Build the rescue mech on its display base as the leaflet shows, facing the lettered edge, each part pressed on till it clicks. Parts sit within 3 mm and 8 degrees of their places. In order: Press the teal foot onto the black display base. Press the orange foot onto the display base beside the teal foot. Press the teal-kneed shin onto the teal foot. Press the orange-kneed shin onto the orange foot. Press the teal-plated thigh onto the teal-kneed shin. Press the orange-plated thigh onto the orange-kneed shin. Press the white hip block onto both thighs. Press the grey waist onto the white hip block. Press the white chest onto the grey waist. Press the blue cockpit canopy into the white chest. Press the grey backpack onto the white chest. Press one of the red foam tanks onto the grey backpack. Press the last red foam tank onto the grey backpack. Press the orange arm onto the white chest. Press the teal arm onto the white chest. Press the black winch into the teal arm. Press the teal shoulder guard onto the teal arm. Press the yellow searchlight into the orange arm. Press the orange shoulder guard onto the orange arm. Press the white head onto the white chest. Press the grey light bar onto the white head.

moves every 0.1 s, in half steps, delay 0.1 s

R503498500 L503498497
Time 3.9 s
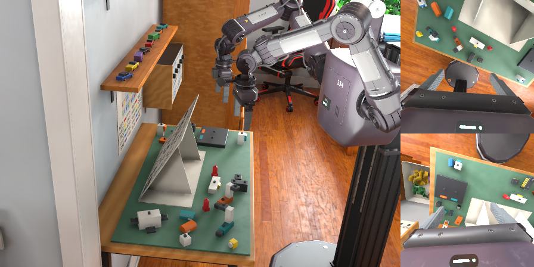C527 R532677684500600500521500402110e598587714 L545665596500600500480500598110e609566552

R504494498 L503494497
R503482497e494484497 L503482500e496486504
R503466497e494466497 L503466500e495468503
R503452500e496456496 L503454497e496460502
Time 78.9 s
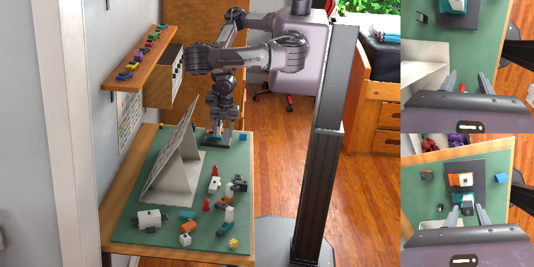C527 R530712699500600500599500484040e549612763 L534708656500600500599500485051e506610595

R480456522501502499500
R464476540501502499496e515478516
R444510557500502500500e516490515
R430540566500504500500
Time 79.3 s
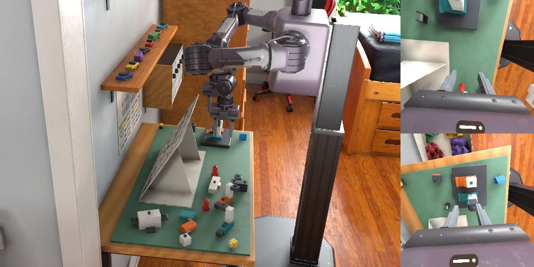C527 R525702704500600500599500483040e551606766 L534708656500600500599500485051e506610595

R430564566500504500500
R436576556501504501500
R449568545500504503500
R459552536
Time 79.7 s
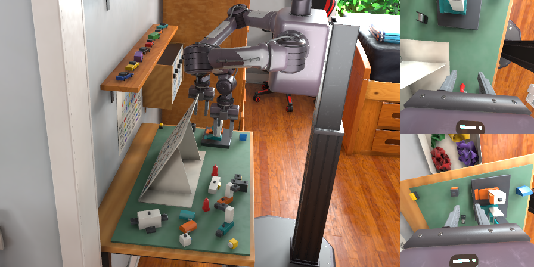C527 R510715718501600500598499480036e552611767 L534708656500600500599500485051e506610595

R474534525501502501500
R488520513
R496508504
hold
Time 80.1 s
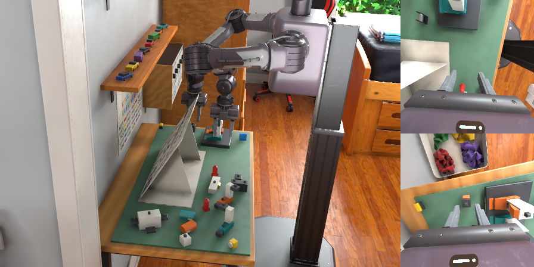C527 R503724724501600500598500479036e551615765 L534708656500600500599500485051e506610595

hold
R501504499499502501500
R501512499500504500500
R501524499500504500500
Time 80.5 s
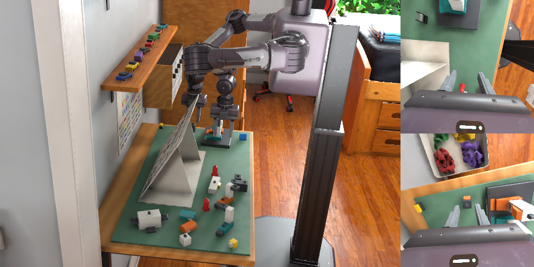C527 R503725724500600500597500478036e551615765 L534708656500600500599500485051e506610595

R500532497500504500500e489514485
R501534499
R501530499501502501494
R501522499
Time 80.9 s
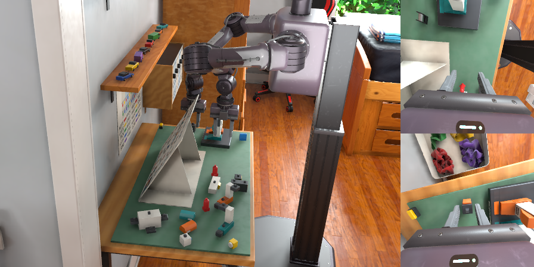C527 R503732724500600500597500475036e549618763 L534708656500600500599500485051e506610595

R501512499
hold
R503500500
R503498500500500500494
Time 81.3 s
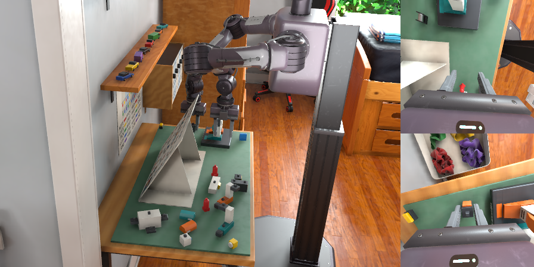C527 R503735724500600500597500475030e549620762 L534708656500600500599500485051e506610595

R501498499
R501498499500500500494
hold
R501498499500500500494
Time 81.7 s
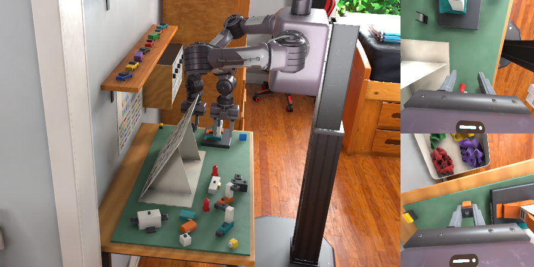C527 R503735724500600500597500475023e549620762 L534708656500600500599500485051e506610595

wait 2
R501486499
R503472500500498500500
R507458498500486500500
R514450494500472500500
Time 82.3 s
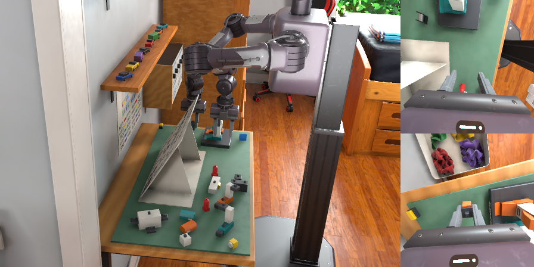C527 R503731724500600500597500477023e550619763 L534708656500600500599500485051e506610595

R528448490500452500500
R540450485500434500500e509456516
R546452482500426500500 Le499496499
R550452480501424499500
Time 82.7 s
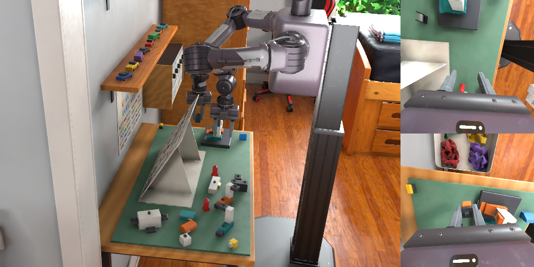C527 R510720722499600500598501518023e552611767 L534708656500600500599500485051e506610595

R553452480501424499500
R554454482501424499500
R557456481500424500500
R561462480499426499500
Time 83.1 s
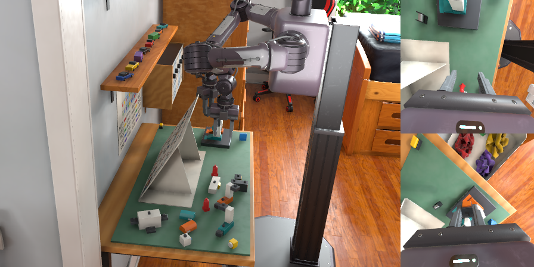C527 R520711718500600501577500564023e555602770 L534708656500600500599500485051e506609596

R556476483500430497500
R545490486500434500500
R528502490500446500500
R512510495500462500500e499516499
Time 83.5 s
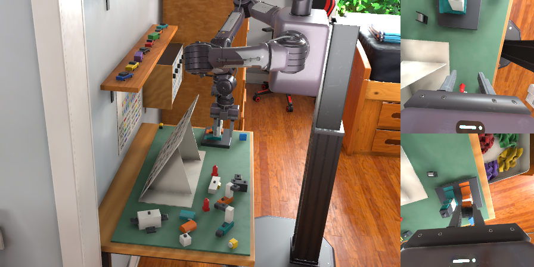C527 R532705715500600500528500596023e559598772 L534708656500600500599500485051e506609596

R505516497500478500500e500524503
R503518500e496518499
R501510499
hold
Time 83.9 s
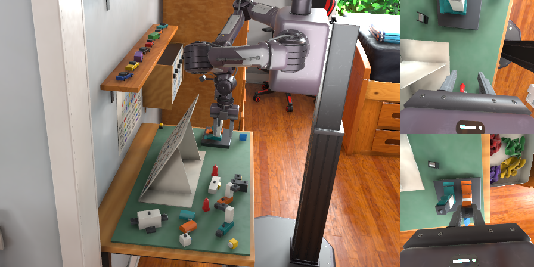C527 R533709714500600500514500599023e559601772 L534708656500600500599500485051e506609596

R501498499500500500500
hold
R501500499
R503504500
R503510500
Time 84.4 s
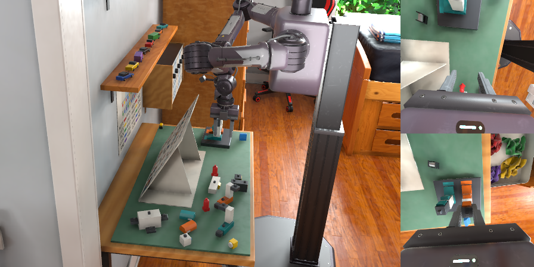C527 R533709714500600500514500599023e558602772 L534708656500600500599500485051e506609596

R501514499
R503516497
R503518497
R501520499
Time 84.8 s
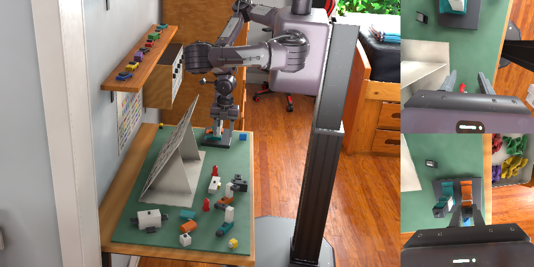C527 R533713714500600500514500599023e558603772 L534708656500600500599500485051e506609596

R501516499
R501520499
hold
hold
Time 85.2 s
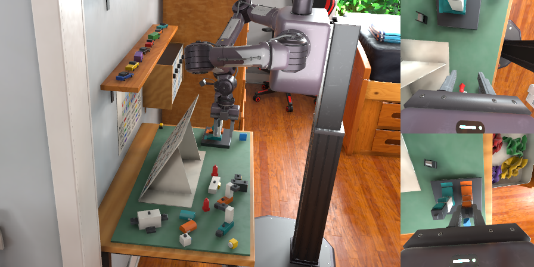C527 R533714714500600500514500599023e557604771 L535708656500600500599500485051e506609596

R503508500
R503500500
R503498500
hold
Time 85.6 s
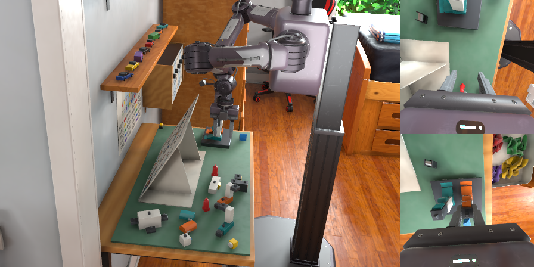C527 R533714714500600500514500599023e558605772 L534708656500600500599500485051e506609596

hold
hold
R501498499500500500513 L500502492500494500540
R501496499 L499506480500484500540
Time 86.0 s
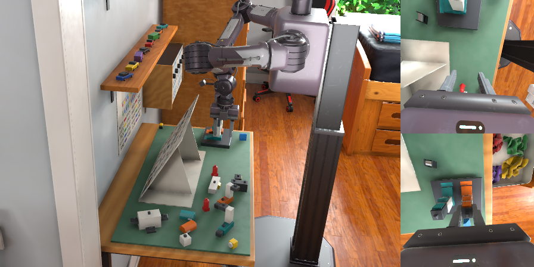C527 R533714714500600500514500599023e558605772 L534708656500600500599500486051e506609596

L497514462501468501540
L491520444501456501540
L490524427500444500540
L491526417500436500533
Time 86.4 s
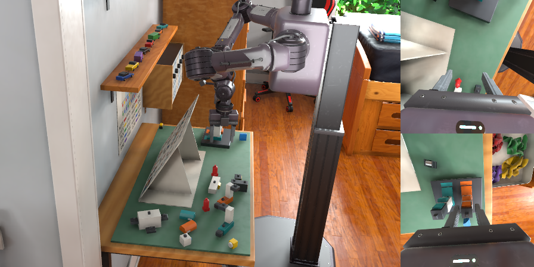C527 R533714714500600500514500599036e558604772 L532712647500600500599500513078e508611587

L491526414500434500500
R501496499 L493522413500432500500e543504401
R501488499 L491520414500432500500e549498407
R503476500 L491520414500432500500e558498412
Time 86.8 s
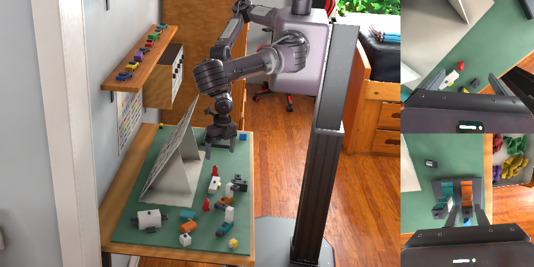C527 R533713714500600500514500599036e558604772 L530717628500600500580500561104e516614566

R504460501 L490522418500434500500e562500419
R506452505 L489524426500436500500e559500435
R519456520 L490524440500446500500
R538470542 L493520456500456500500
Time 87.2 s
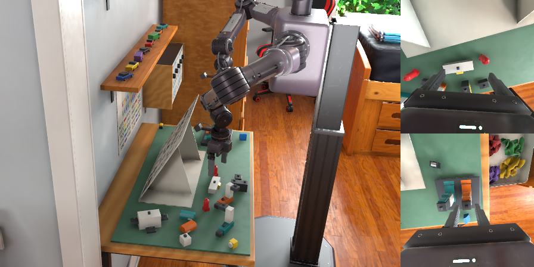C527 R533706715499600500514500599036e561601774 L528722612500600500545500589104e529614548

R559490566 L496514475499470501500
R577508582e623522552 L499510489499482501500
R582522585e645540545 L501506499500492500500e500504500
R579526579e649538526 Le496500504
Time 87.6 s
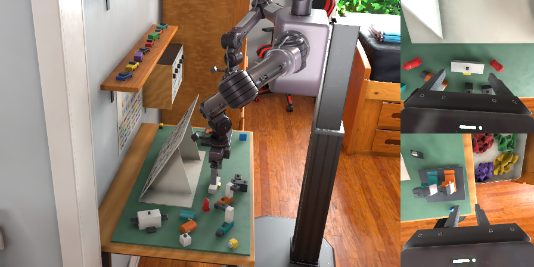C527 R547703730500600500514500599036e581601784 L527726605500600500521500598104e535615543

R567520569e628522507
R552512552e599512498
R533506535
R521506522
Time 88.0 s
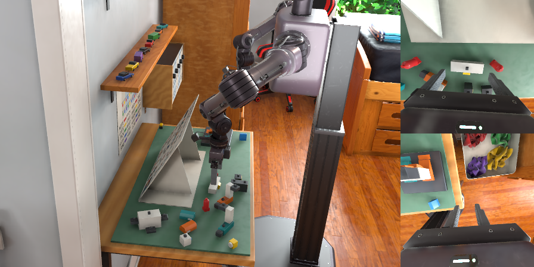C527 R560707743500600500514500599036e611607787 L527726606500600500521500598104e535614544

R512504511
hold
R501498499
hold
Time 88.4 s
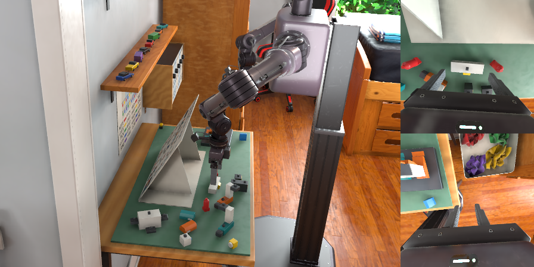C527 R562708746500600500514500599036e617608786 L527726606500600500521500598104e534614544

hold
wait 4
L500506500
L500514500
L501526499
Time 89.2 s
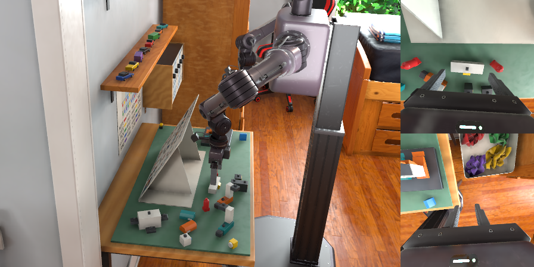C527 R562708746500600500514500599036e616608786 L527726606500600500521500598104e534615544

L501534499
L501536499
L503534500500500500494
L503524500
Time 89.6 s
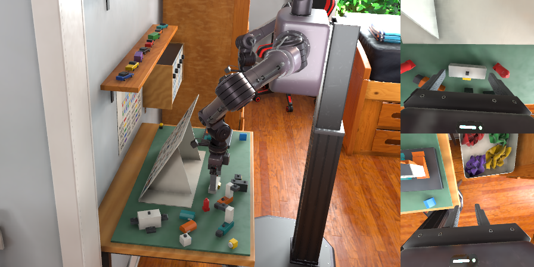C527 R562708746500600500514500599036e616608786 L527733606500600500521500598104e532618546

L501514501
L500506500
L501500499500500500494
hold
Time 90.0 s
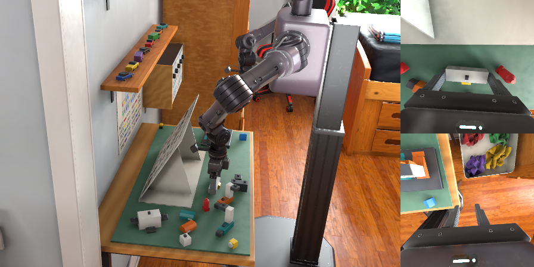C527 R562708746500600500514500599036e616608786 L527737606500600500521500598098e531620547

L501498499501500501494
hold
hold
hold
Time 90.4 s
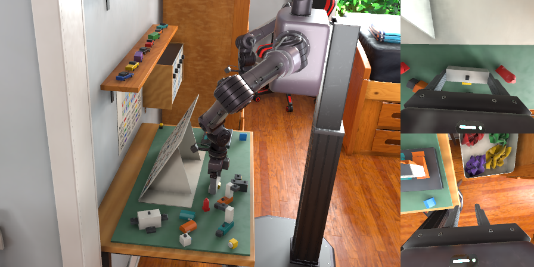C527 R562708746500600500514500599036e616608786 L527737606500600500521500598092e532620547

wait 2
L503488500
L503474500500504500500
L500466500500520500500
L502460504500538500500
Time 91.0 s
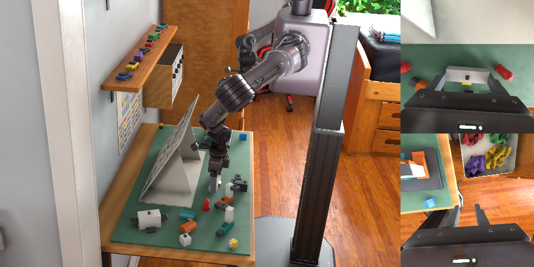C527 R562708746500600500514500599036e616608786 L527734606500600501522499597092e533619546

L505452515500554500500
L507446528499566501500
L511446548497570500500
L513452566499568499500e442488555
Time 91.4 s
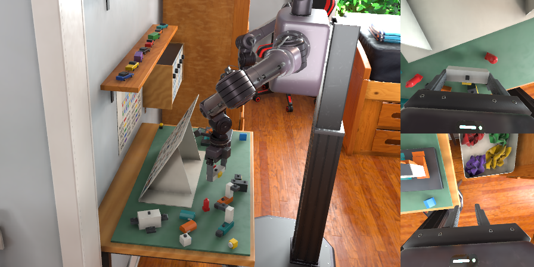C527 R562708746500600500514500599036e616608786 L527724609500600501558500581092e532615546

L516460581500566500500e432490579
L518466591500562500500e428492592
L518468594500558500500
L516468595500558500500
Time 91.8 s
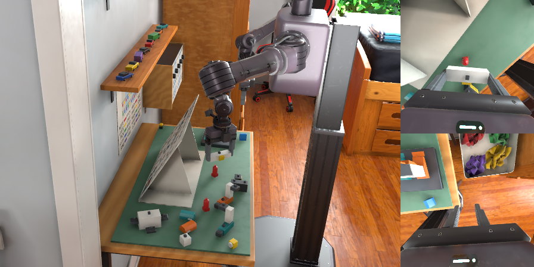C527 R562708746500600500514500599036e616608786 L530715627500600500591500543092e518613561

L518470594500560500500
L513472593500560500500
L511472593501562501500e477484606
L509470592501562501500e484474601
